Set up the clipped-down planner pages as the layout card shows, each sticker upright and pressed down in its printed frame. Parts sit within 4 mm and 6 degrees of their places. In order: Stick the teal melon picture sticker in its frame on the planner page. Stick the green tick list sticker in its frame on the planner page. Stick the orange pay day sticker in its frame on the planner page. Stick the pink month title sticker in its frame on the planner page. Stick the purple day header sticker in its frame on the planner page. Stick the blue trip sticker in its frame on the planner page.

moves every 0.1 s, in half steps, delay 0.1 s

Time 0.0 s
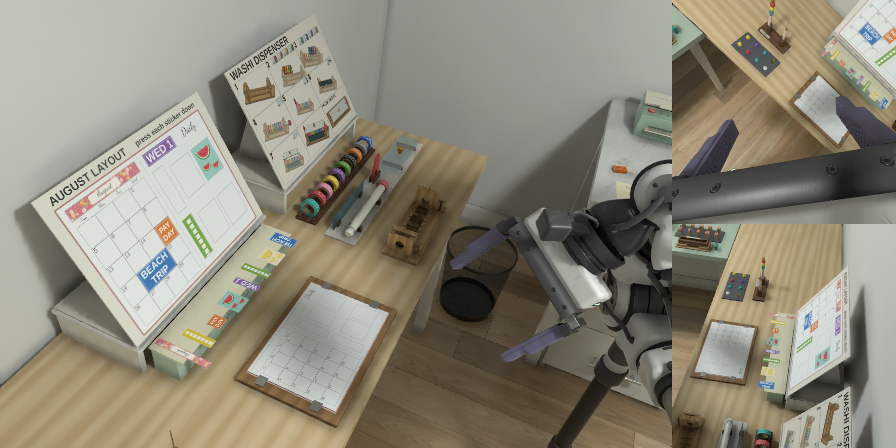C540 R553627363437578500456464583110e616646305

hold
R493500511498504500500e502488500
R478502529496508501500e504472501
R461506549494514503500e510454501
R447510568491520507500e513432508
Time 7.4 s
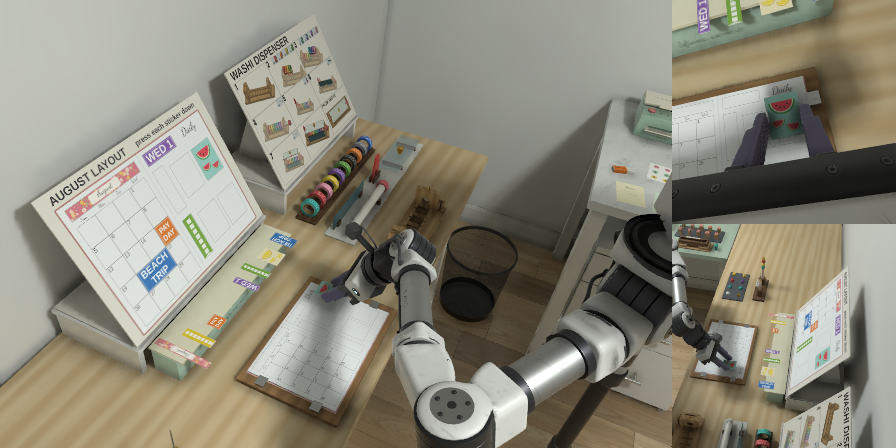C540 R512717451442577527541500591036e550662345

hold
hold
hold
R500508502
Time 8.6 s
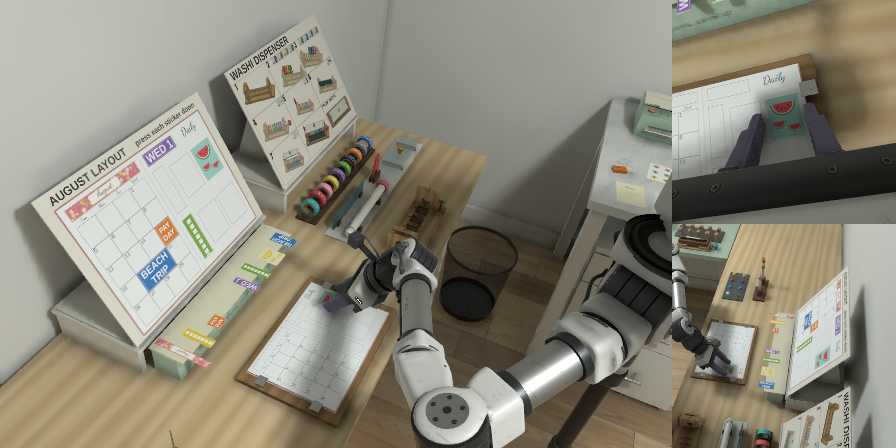C540 R514723451442577527541499591045e550665346

R500492500
R498486500500500500468
R492488503
R487494506
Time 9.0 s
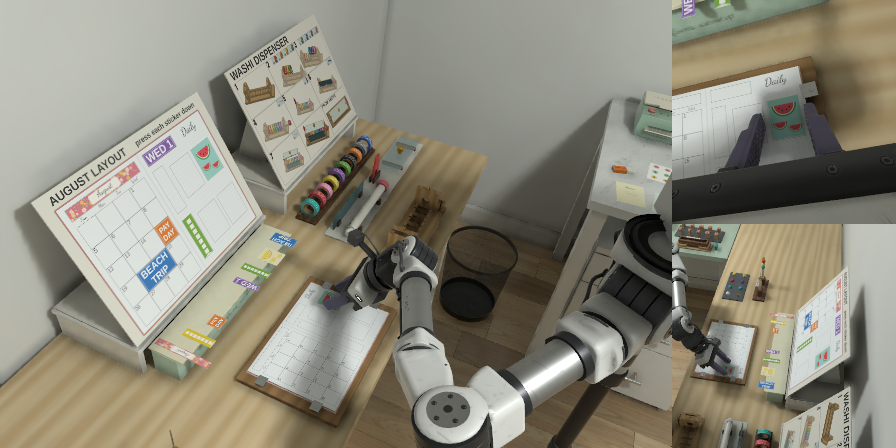C540 R513721451442577527541499591044e550665346

R489500507
hold
R500500500
R502500500500500500488
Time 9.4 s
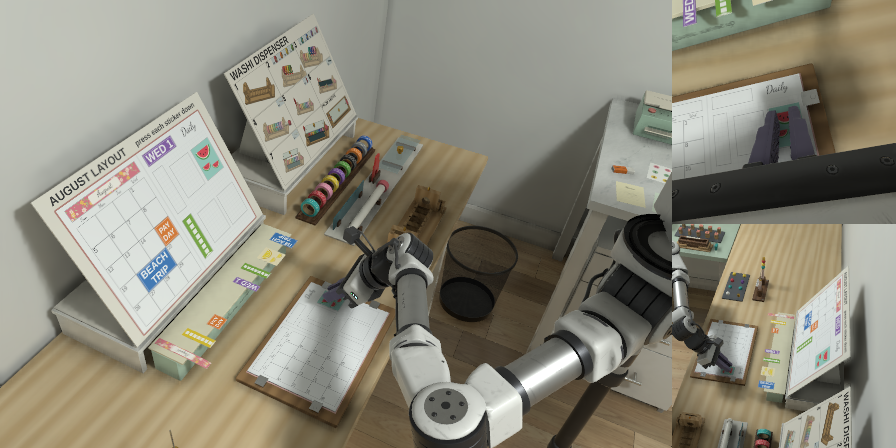C540 R512721452442577527541499591013e549664347

R500500500
R500500500
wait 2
R500506500
R500512500
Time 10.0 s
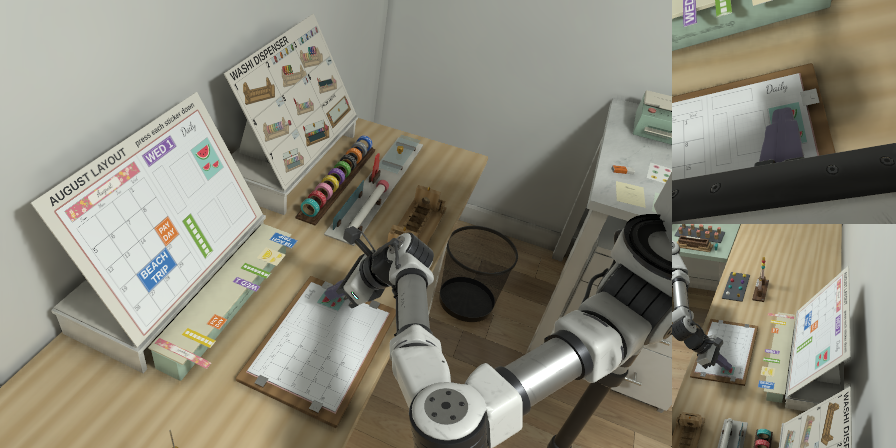C540 R512721452442577527541499591000e549664347

R500514500
R500512500e500500502
R500508500
hold
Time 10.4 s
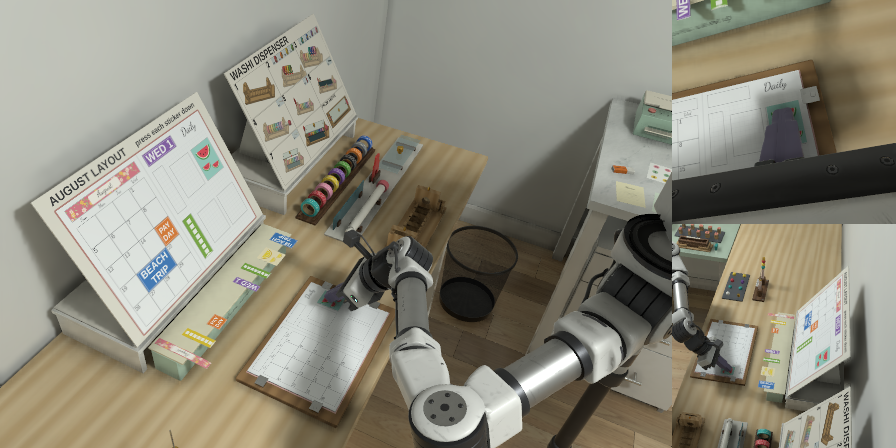C540 R512723452442577527541499591000e549665347

R498498498
R499490494
R494492487
R492500481
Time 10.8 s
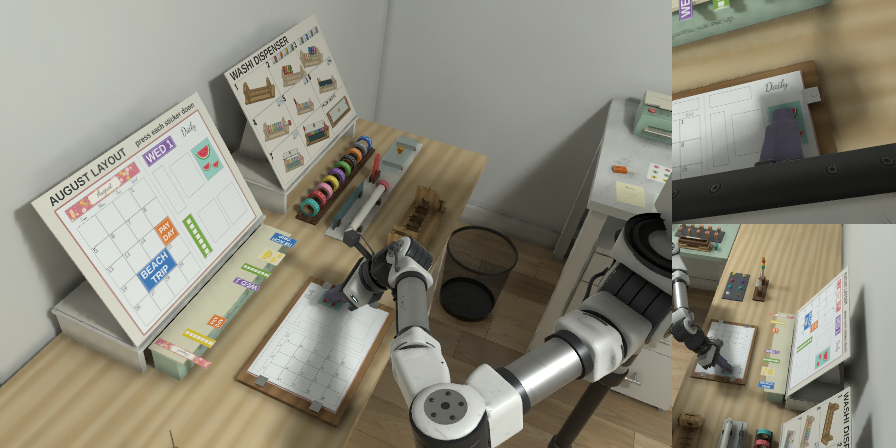C540 R512722452442577527541499591000e549664347

R494510487
R499514496
R500512500
R500508500
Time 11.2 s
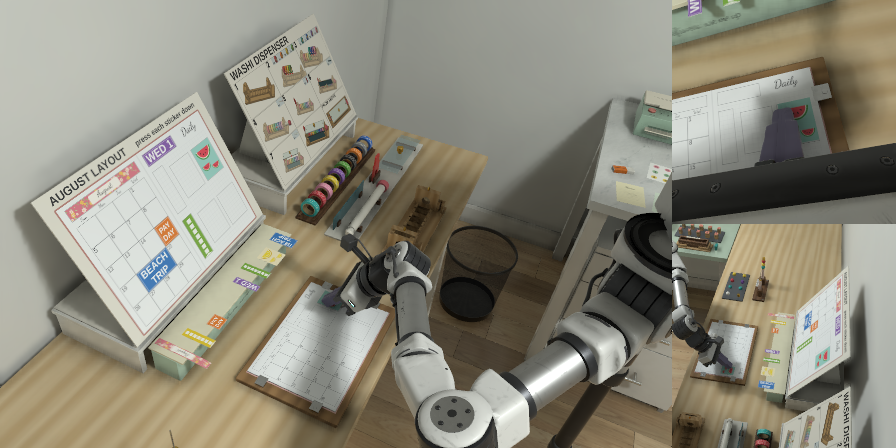C540 R510723449442577527541499591000e551664344

R502498498
R504490497
R515490494
R523500491
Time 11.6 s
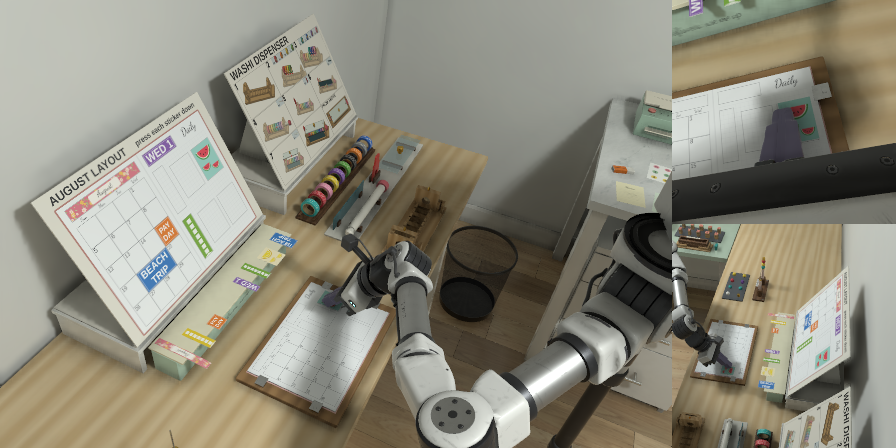C540 R511722449442577527541499591000e551664344

R517512492
R506516497
R500510500
R500508500
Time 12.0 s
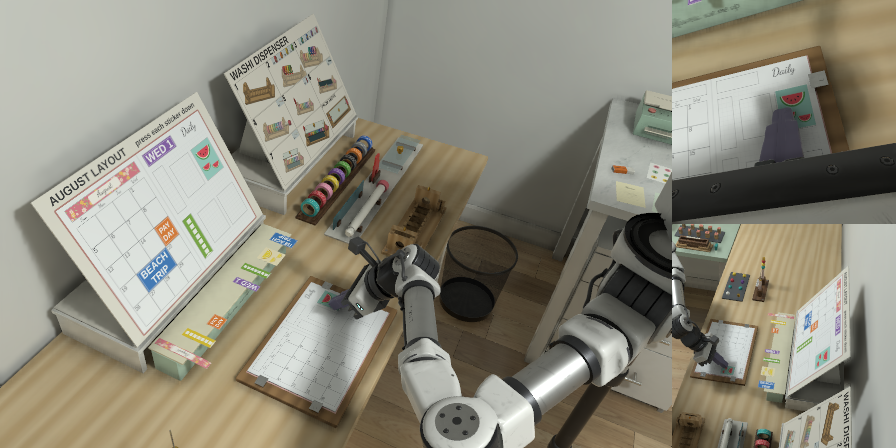C540 R514723447442577527542499591000e552665342

R500498502
R501490504
R504492513e490492515
R508500517e487498521
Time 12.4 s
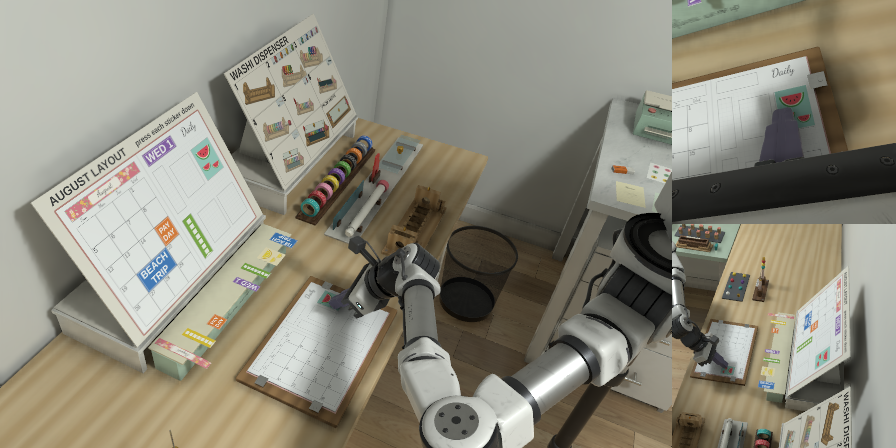C540 R514722448442577527541499591000e552665343

R506510513
R503514506
R500510500
R500508500
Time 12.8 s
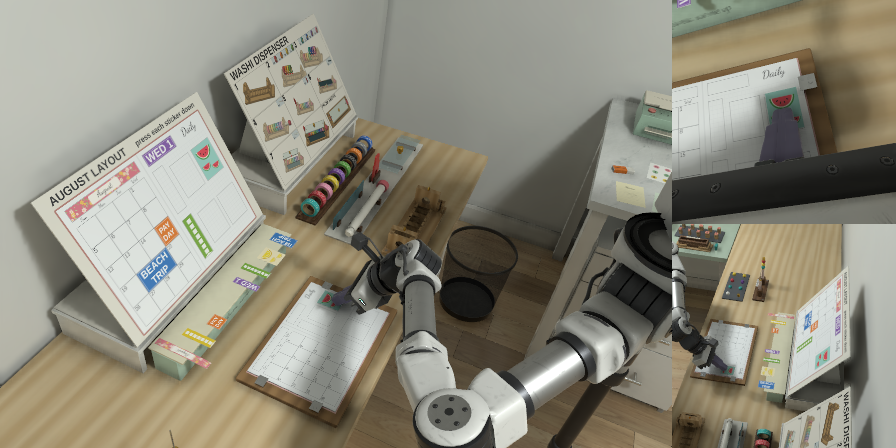C540 R515723450442577527541500591000e550665345

R502498502
R503490504
R504490513
R508500517
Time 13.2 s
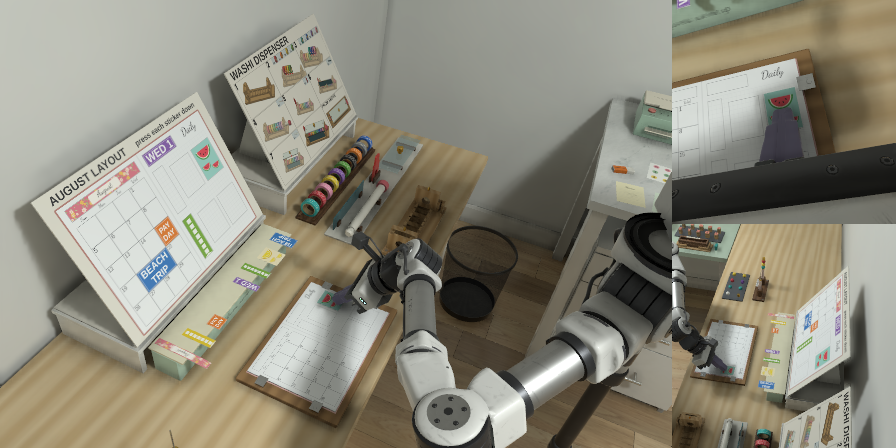C540 R516722451442577527541499591000e550665346

R506512515
R501516506
R500510500
hold
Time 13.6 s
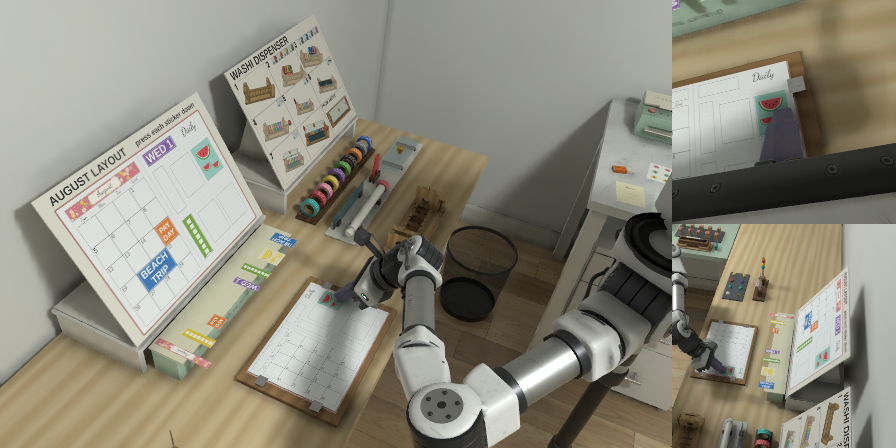C540 R517723453442577527541500591000e549666348

hold
R498498500
R496490501
R485490508
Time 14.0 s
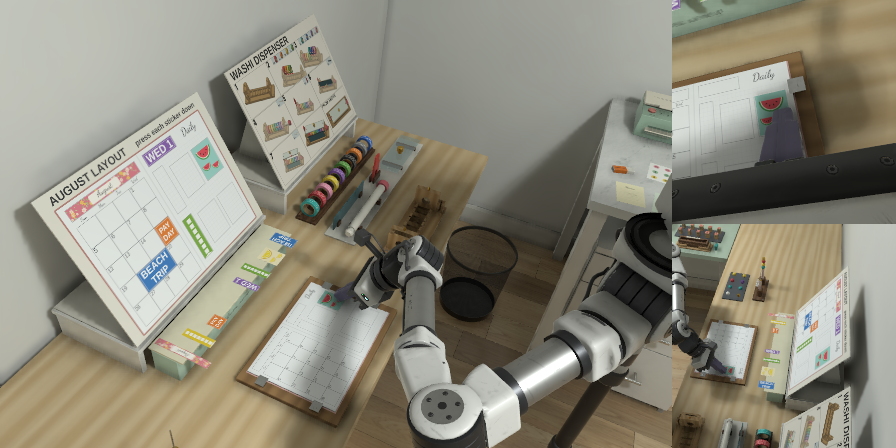C540 R516722453442577527541499591000e549666348

R478500511
R483510508
R494514503
R500510500e498496502
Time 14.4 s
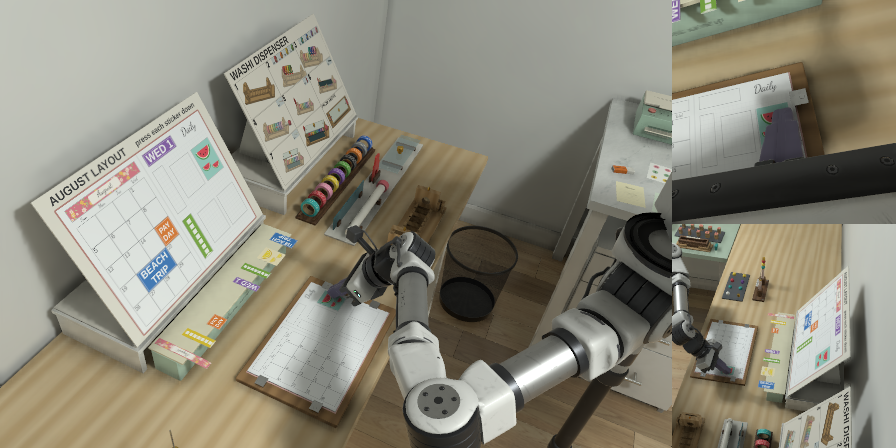C540 R513723455442577527541499591000e548666350

Re498494502
R498498500
R496490501
R485490506
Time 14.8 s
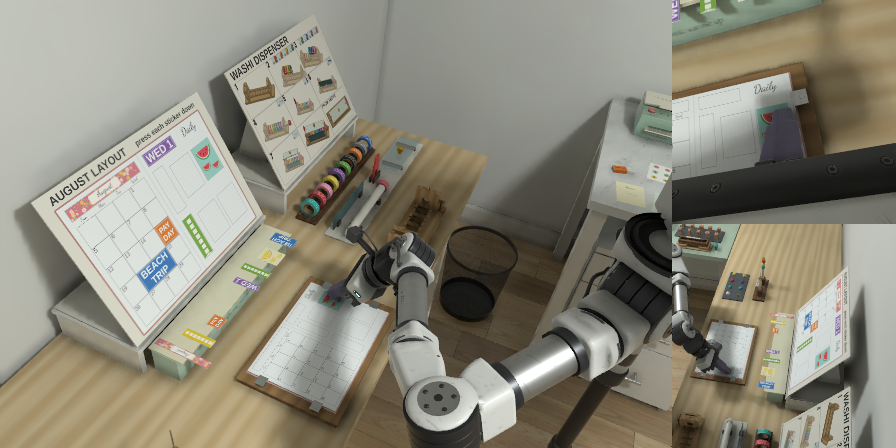C540 R513722455442577527541499591000e547665350

R476498511
R483510510
R494516503
hold
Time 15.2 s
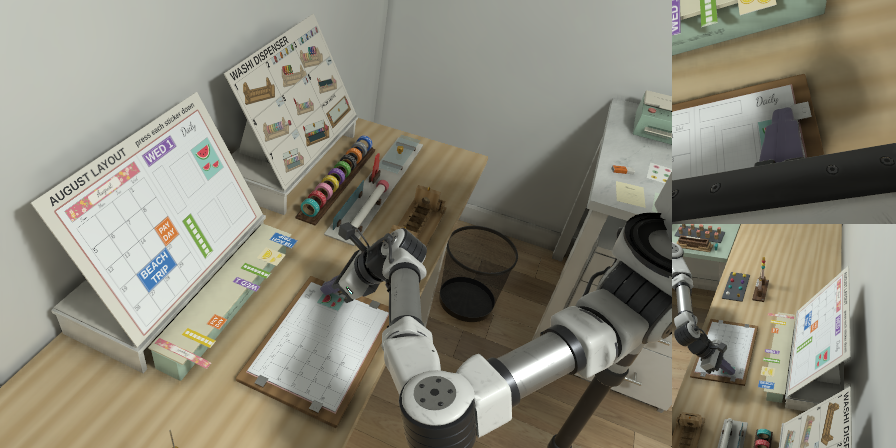C540 R510723457442577527541499591000e546665352

hold
R498498498
R499490494
R494490487
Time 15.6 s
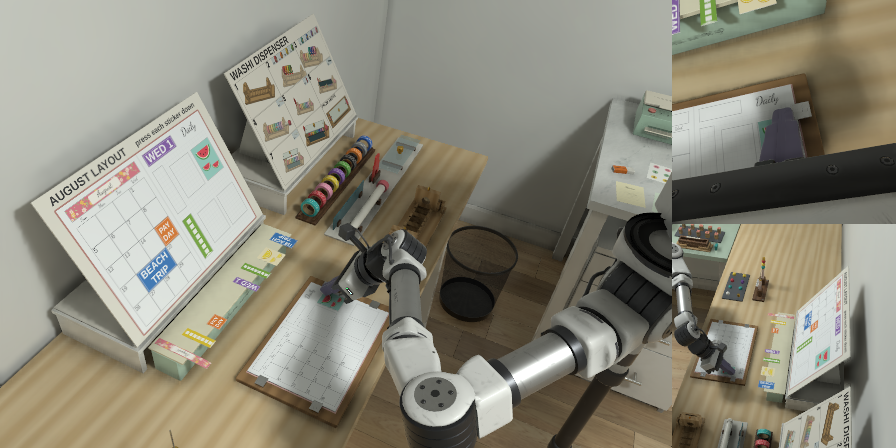C540 R509722457442577527541499591000e547665352

R492498481
R494510485
R499516494
R500512500
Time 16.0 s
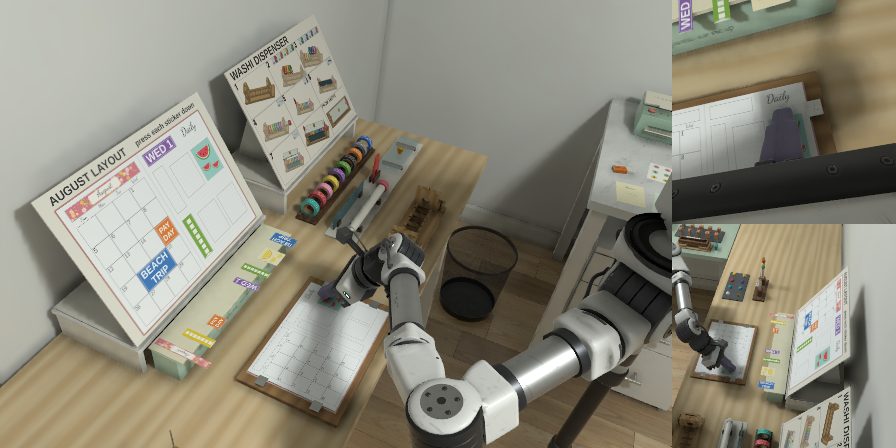C540 R508723454442577527541499591000e548665349

R500506500
R498498500
R499490496
R493490489
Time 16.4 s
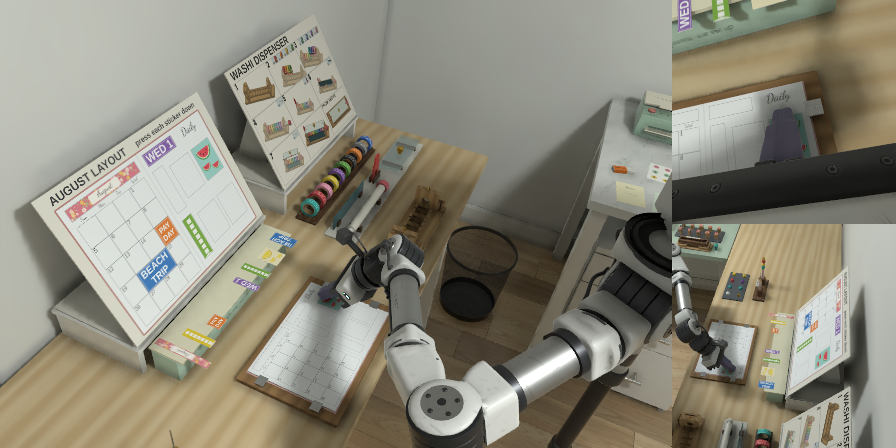C540 R508722453442577527541499591000e548665349

R492498483
R494510485
R497516494
R500512500
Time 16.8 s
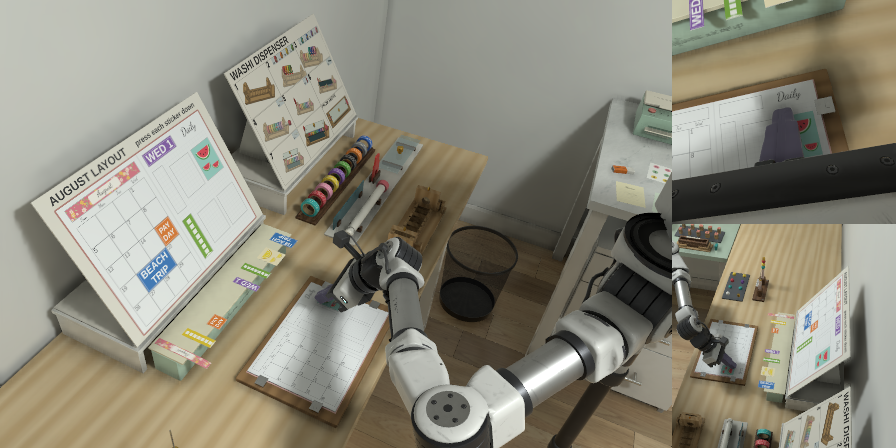C540 R507723451442577527541499591000e550664346

hold
hold
R498486502498500500534
R492460501500500500500e494466503
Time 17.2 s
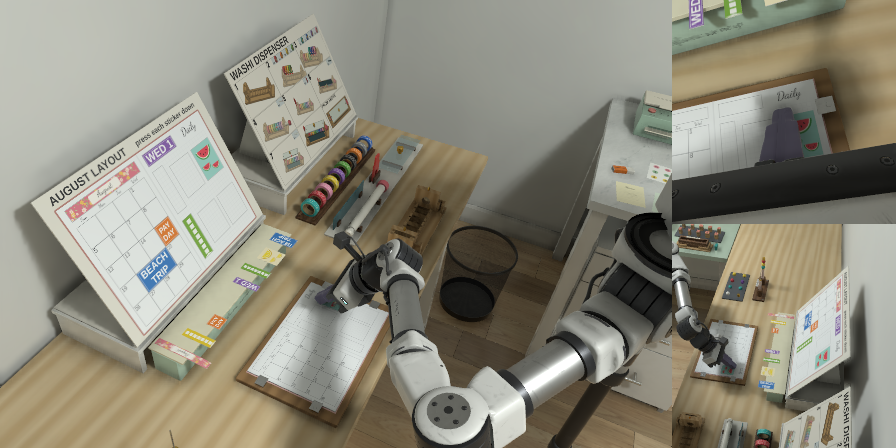C540 R507723450442577527541500591000e550665346

R471432502502500502500e494456499
R451422504e491450505
R426436511502500502500
R409458518501500504500
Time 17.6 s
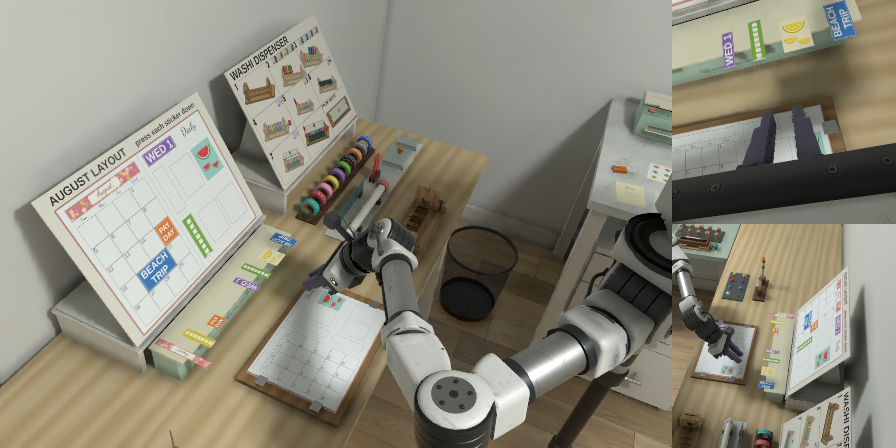C540 R499709451441576527541500591028e548657346

R411482519501500504500
R423502518
R443512517502500502500
R464512512
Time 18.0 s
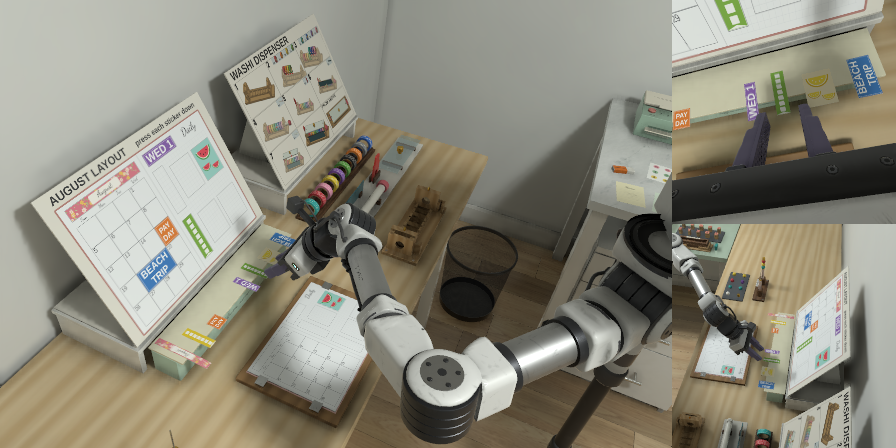C540 R482706455440575528541500591034e545655352

R483508506
R494504501500500502500
hold
hold
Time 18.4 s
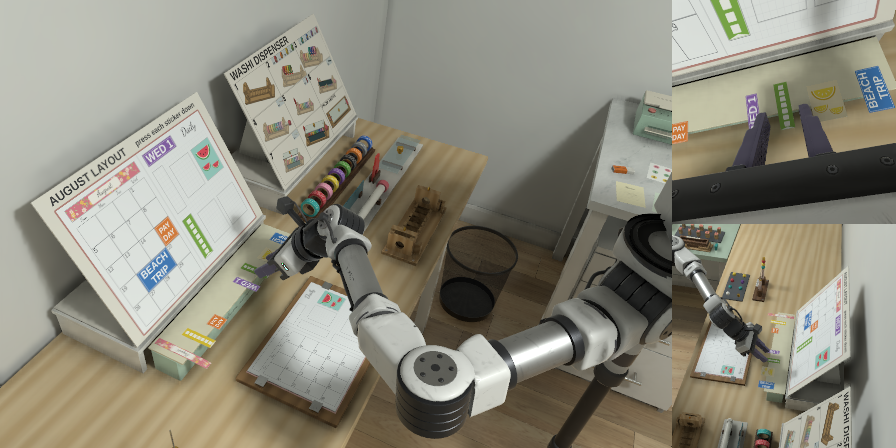C540 R478708456439574528541500591034e544656355

R494510503
R487518506
R485522506
R489516505
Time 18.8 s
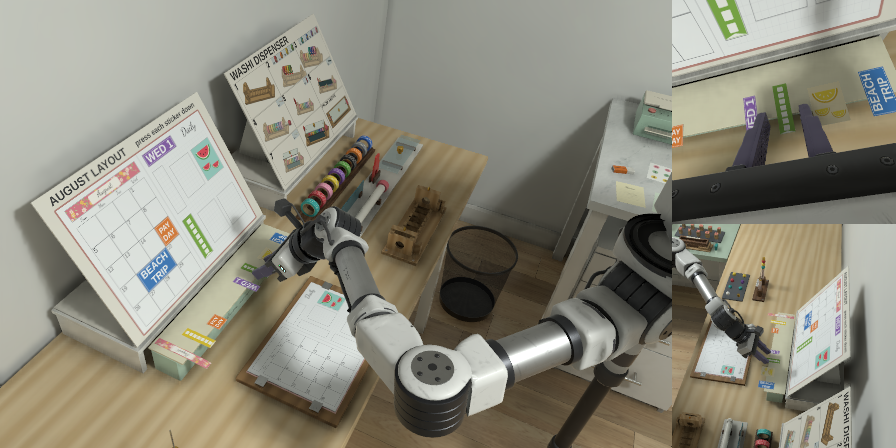C540 R477710457439574528541500591034e543657356

R494508503
hold
hold
R500500500500500500481
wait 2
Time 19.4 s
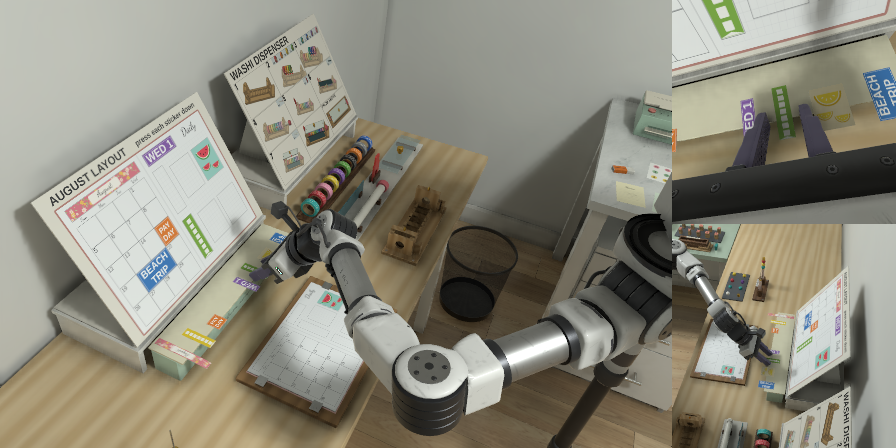C540 R475712457439574528541500591034e543659357

hold
hold
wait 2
R500500500502500500497
hold
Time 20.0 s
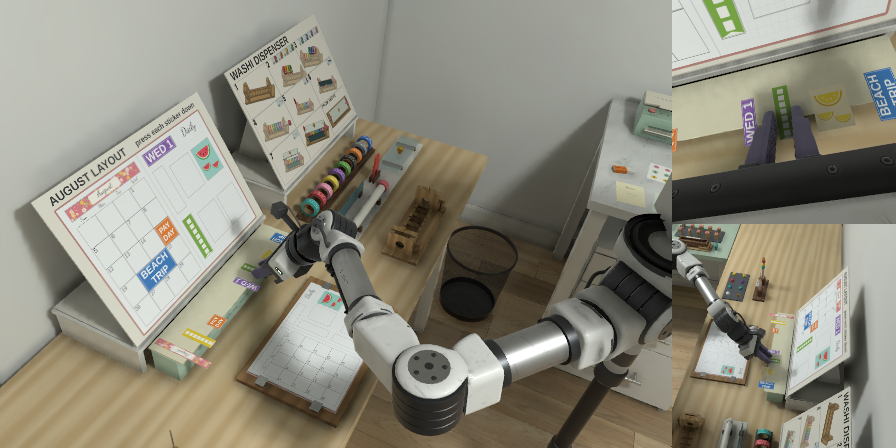C540 R475712457439574528541500591018e543659357

R500500500500500500500
hold
R500498500
R502492500
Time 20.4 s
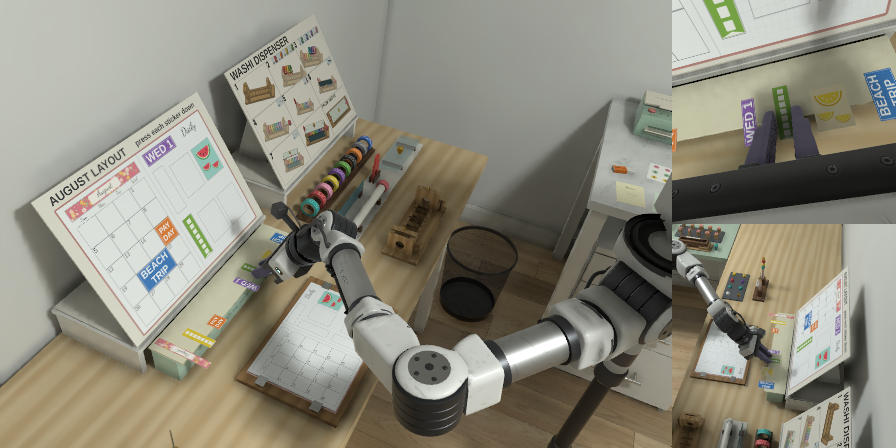C540 R475712457439574528541500591018e543659357

R506484497e501482496
R518478488
R533478478
R555482463
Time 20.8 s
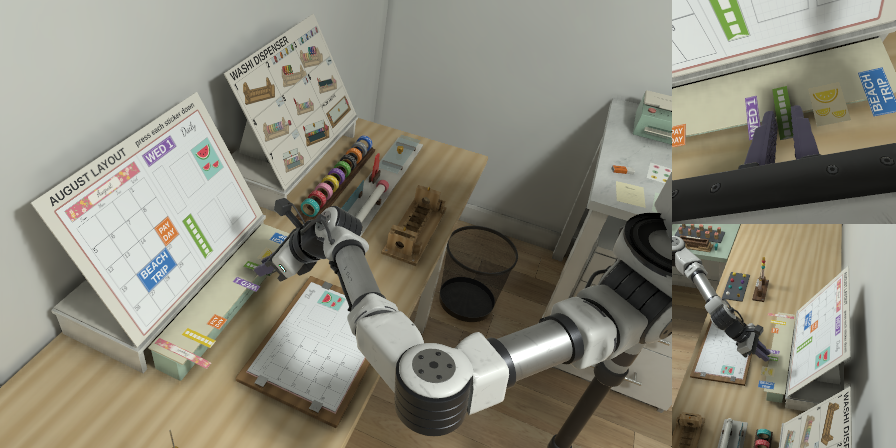C540 R478708456439574528541500591018e543656356

R573486447
R583496438
R585506436498500498500
R587516437e553502430
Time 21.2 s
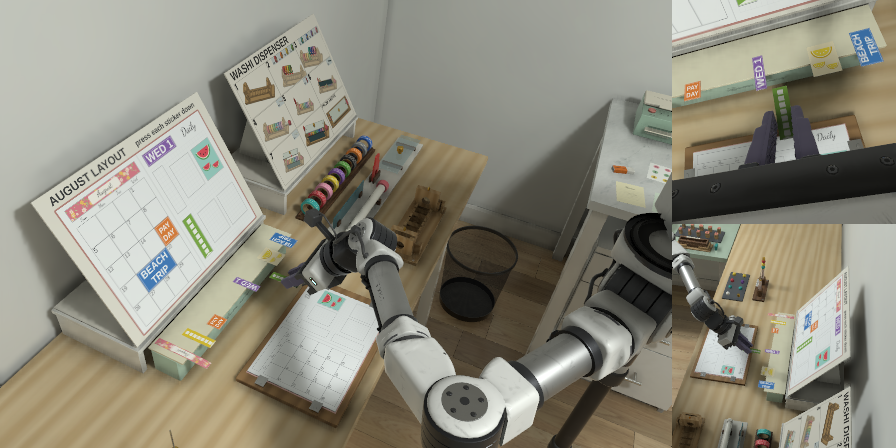C540 R494706445438574528541500591018e550655343

R587520437e559502431
R585528436e563508436
R580534440498500498500
R569540450
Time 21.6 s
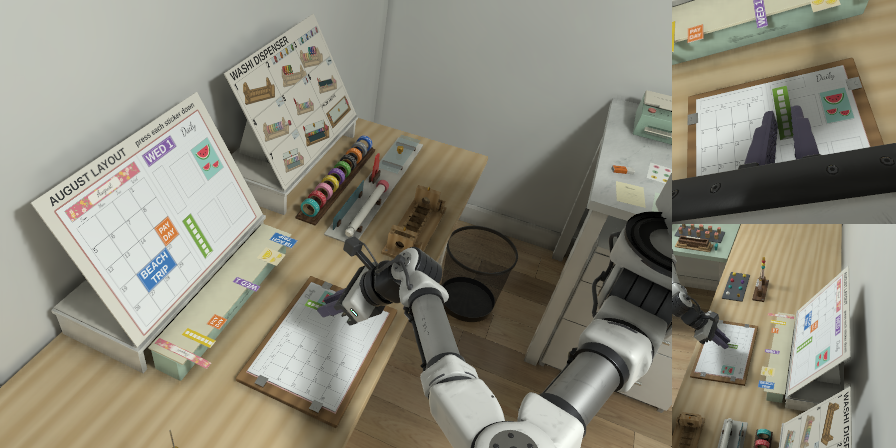C540 R512711432439574528541500591018e563656329

R557538461
R542534473500500498500
R526526483
R511516493
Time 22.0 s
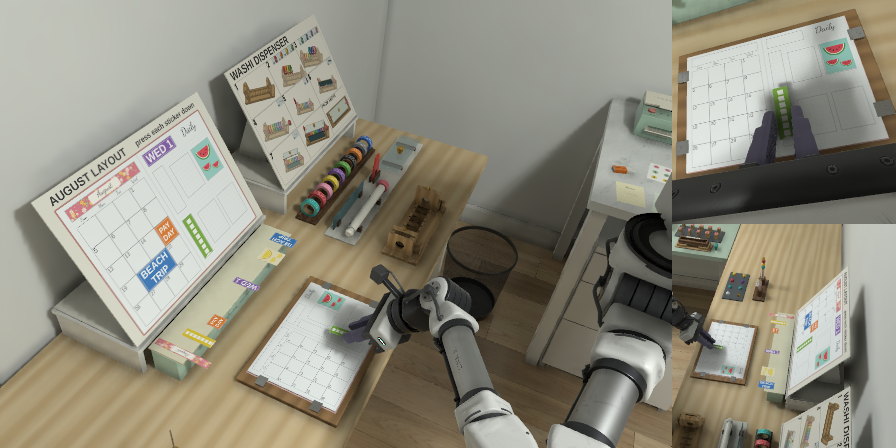C540 R523718424440575528541500591018e574661321

R504506499
R500500500
hold
hold
R500508500
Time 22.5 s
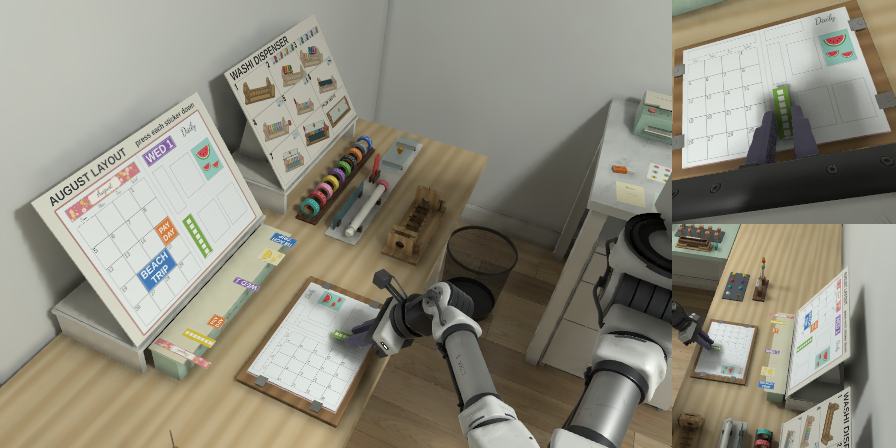C540 R523719424440575527541500591018e575662320

R500516500
R500516500
R500512500500500500506
R500508500e498498502
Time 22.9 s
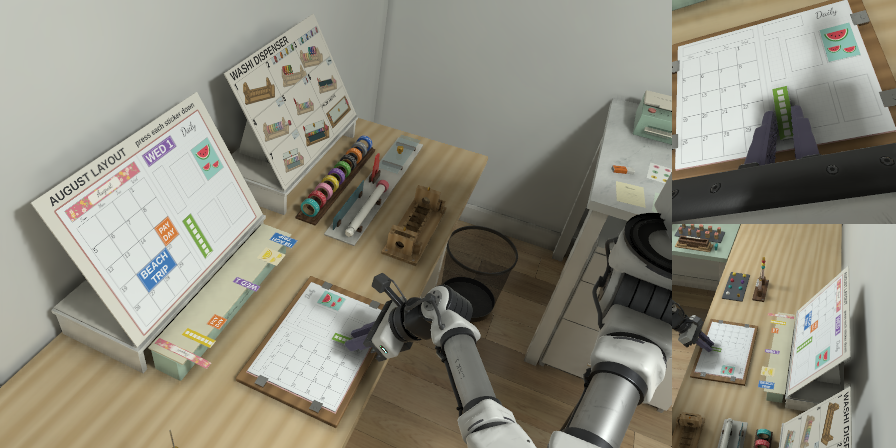C540 R523722424440575527541500591018e576664320

hold
hold
hold
hold
hold
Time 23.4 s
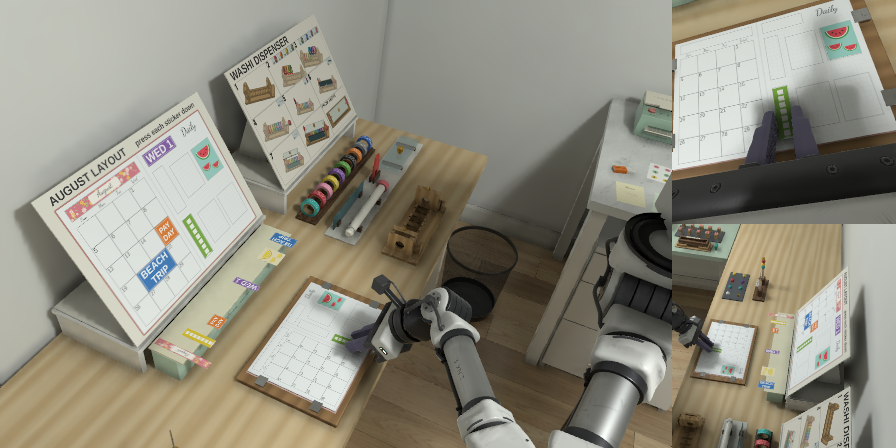C540 R523722424440575527541500591018e575664320

hold
hold
hold
hold
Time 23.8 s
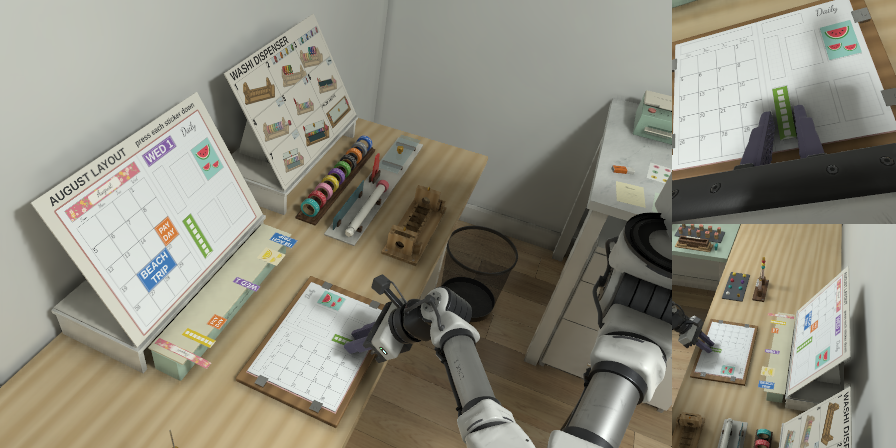C540 R523722424440575527541500591024e575664320

hold
R500492500
R498486502500500500488
R487488506
R478494511
R481500508
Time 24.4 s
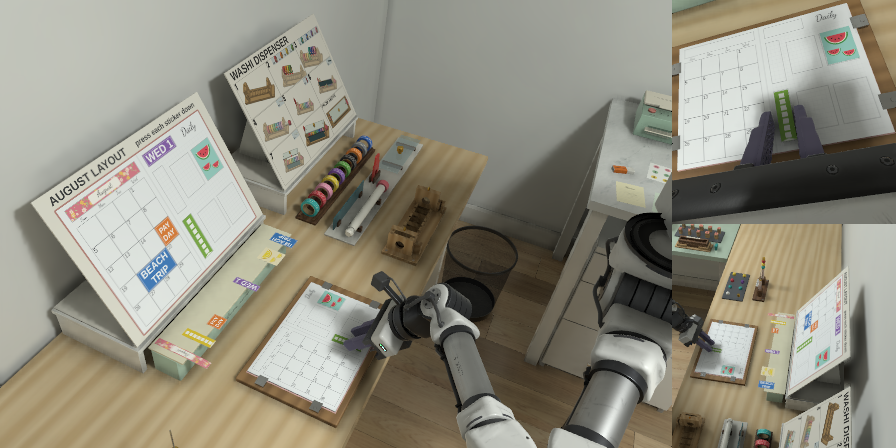C540 R522720424440575527541500591024e574663321

hold
hold
R500498500500500502488
hold
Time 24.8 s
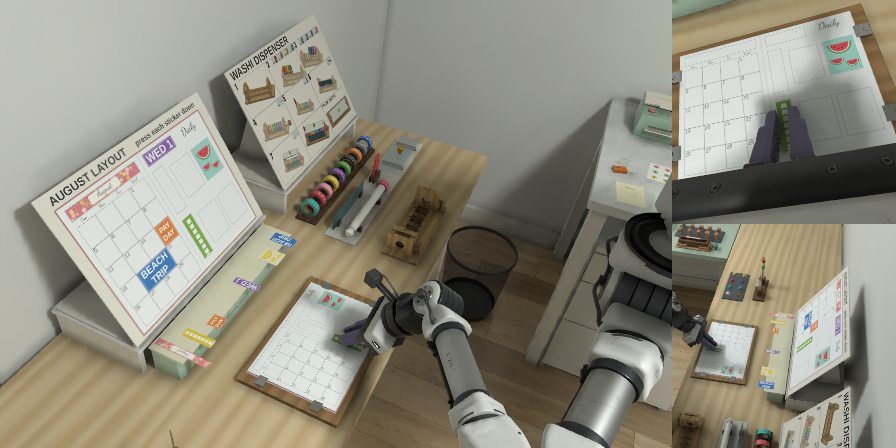C540 R520720425440575527541500591012e573663322

R502502500500500500500
R502508500
R500512500
R498514500
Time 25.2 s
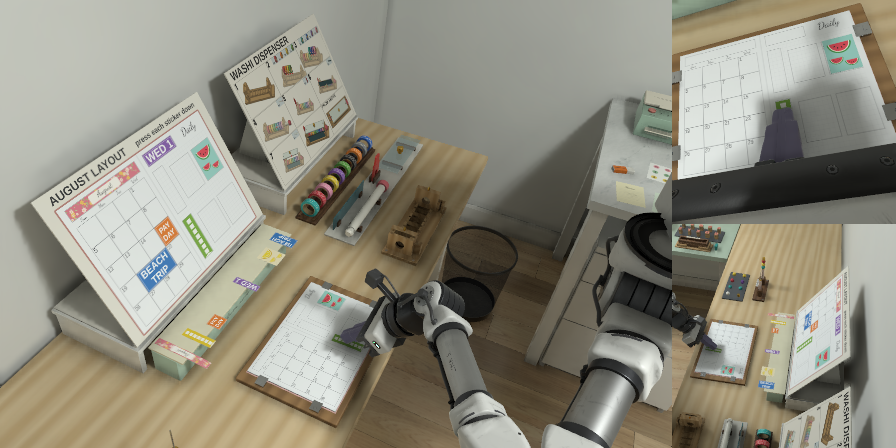C540 R520721425440575527541500591000e573663322

R500512500
R500510500
hold
R502498500
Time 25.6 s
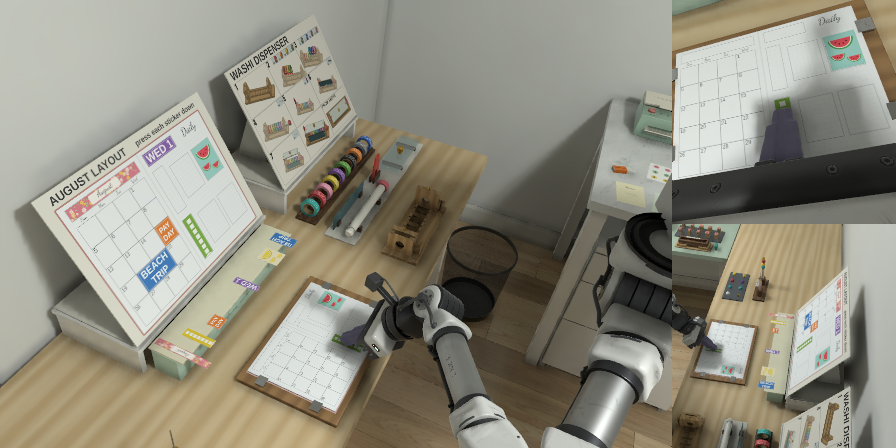C540 R520723425439574528541500591000e573665322

R506490497
R519490492
R530500486e520492484
R524510489
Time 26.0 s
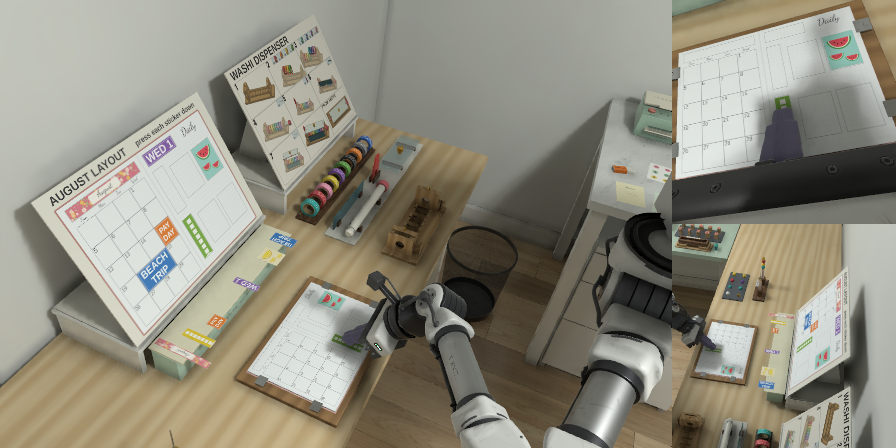C540 R522721425439575527541500591000e574664321

R509514495
R502512500
R500508500
R498498500
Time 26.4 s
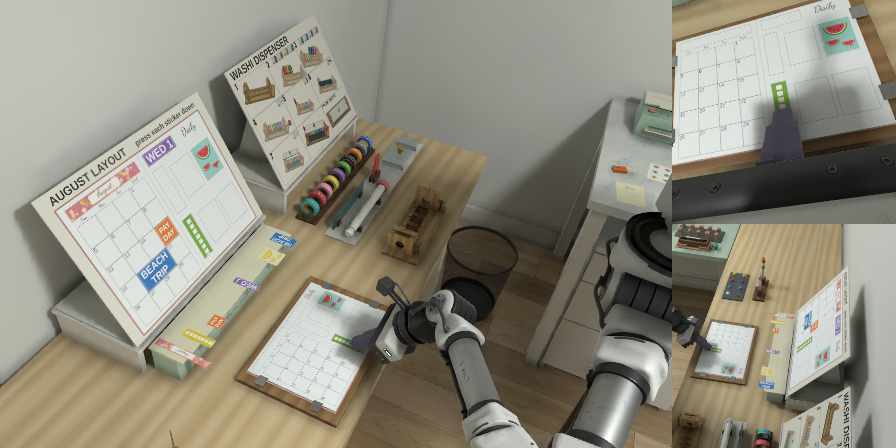C540 R525723423439574528541500591000e577664320

R494490503
R479488509
R466494516
R457498521
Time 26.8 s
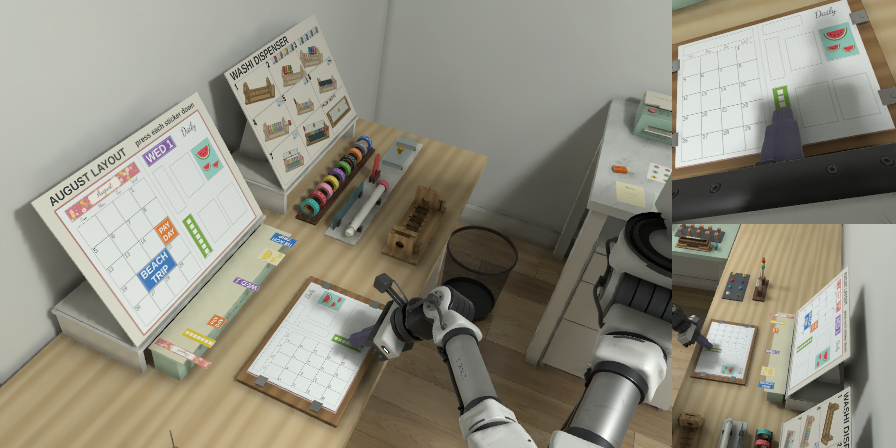C540 R523721424439575527541500591000e575663320

R459500519
R474506513
R491510505
R500512500e500504500
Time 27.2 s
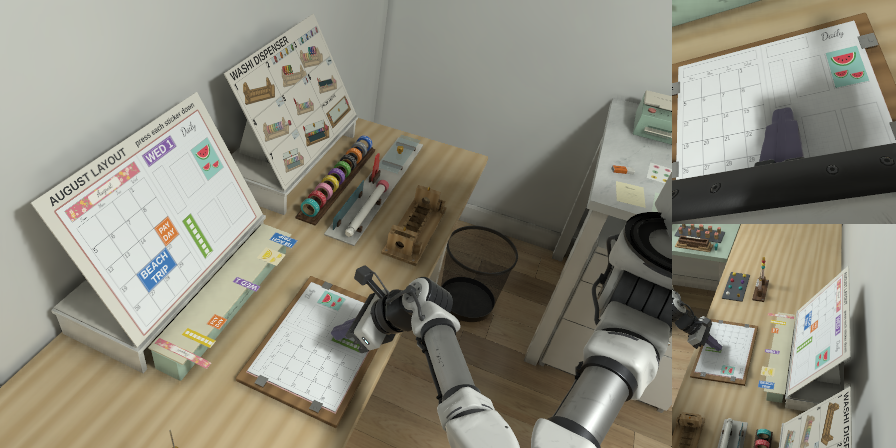C540 R515721428440575527541500591000e570664324

R500510498
R500508498
hold
hold
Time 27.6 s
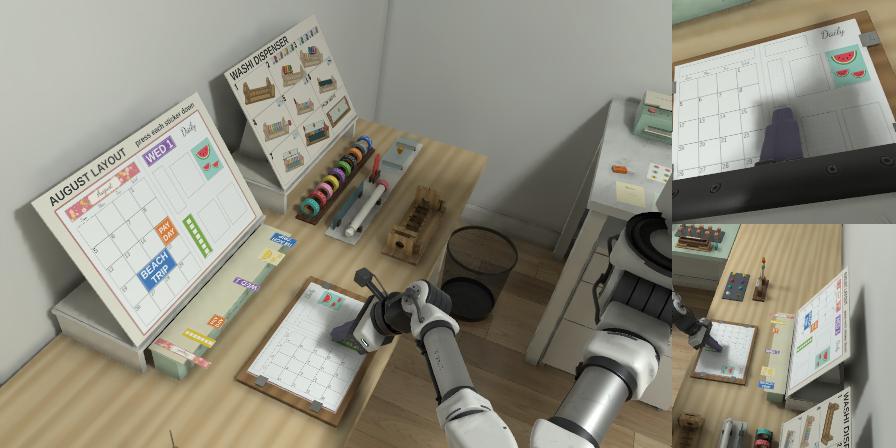C540 R515723428439574528541500591000e570665325

R495488495500500498540
R483466492500500498540
R461444489500500500540
R439436486500500502540e492442499
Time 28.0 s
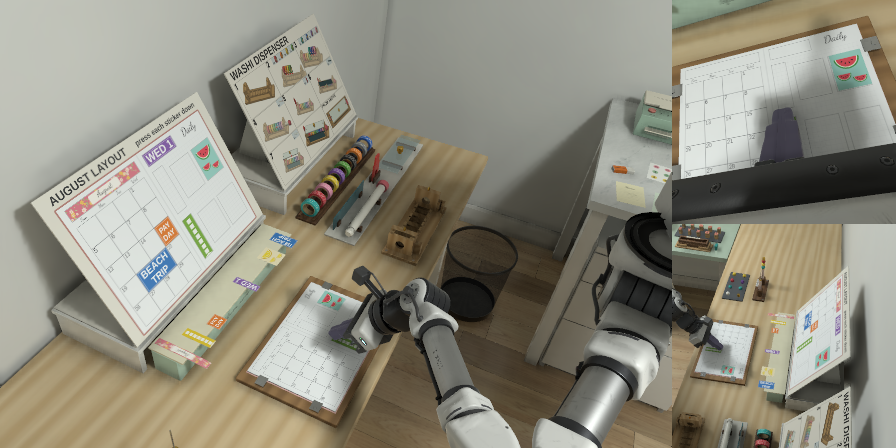C540 R514720427440575528541499591000e570662324

R419444486500500502536e487446504
R407456488e483458510
R401470489502500502500e478472517
R396478491
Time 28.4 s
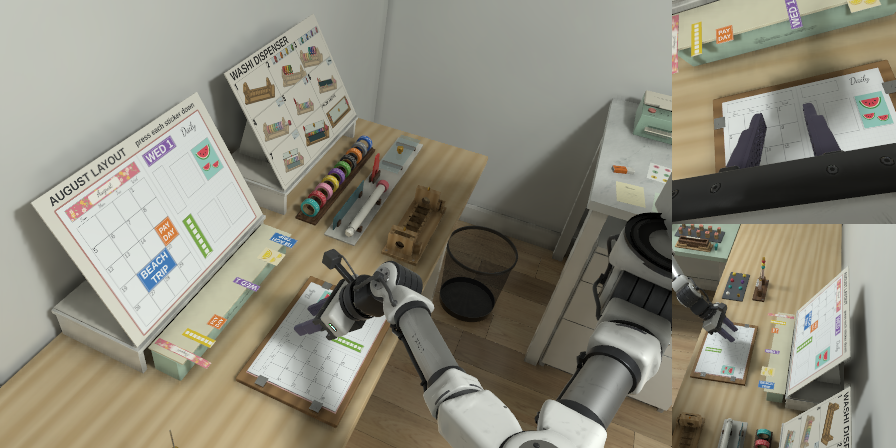C540 R498708424439574528541500591044e567652325

R394490490
R398496495500500502500
R409504498
R423510500502500502500
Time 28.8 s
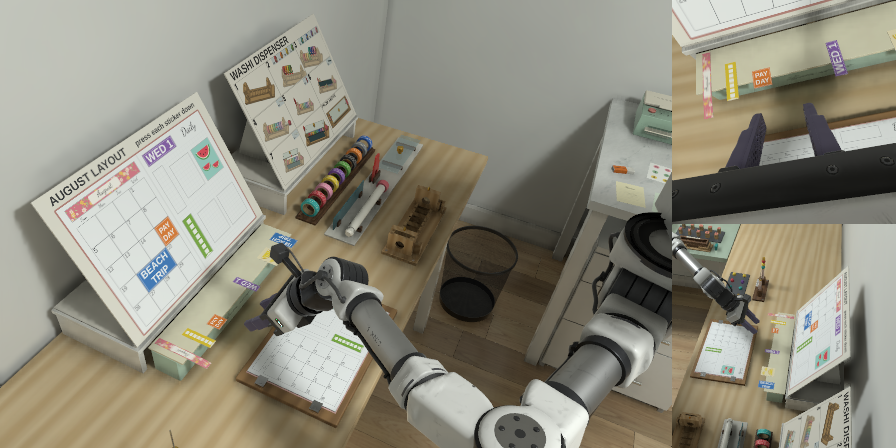C540 R476705422438574528541500591044e561649331

R445514501e477506523
R464512501500500502500
R484506502
hold
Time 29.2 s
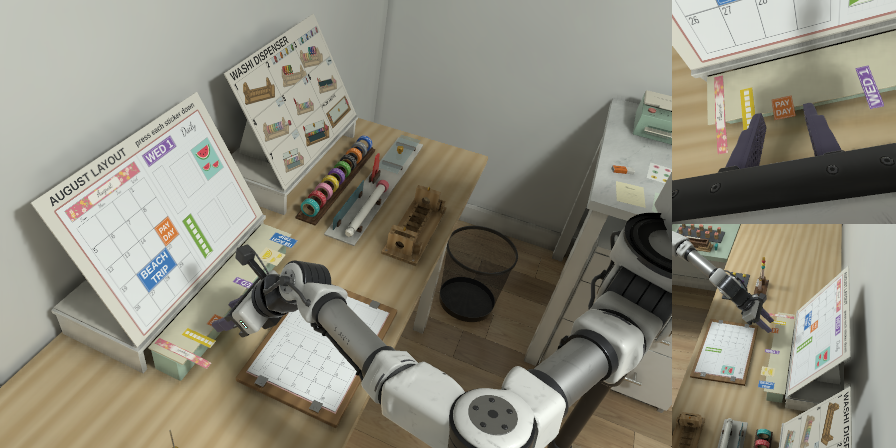C540 R463707422438573529541500591044e556650336

hold
R500502500
hold
R494510503
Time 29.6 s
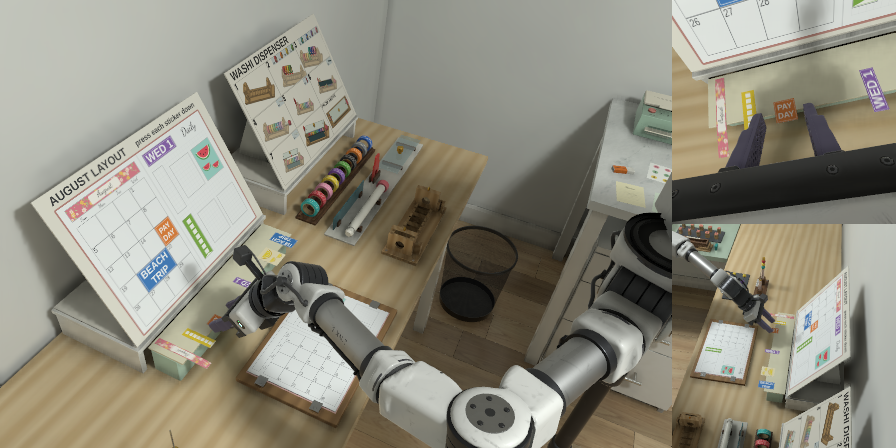C540 R463708422438573528541500591044e556651336

R487518506
R487520508
R489516507
R494508503
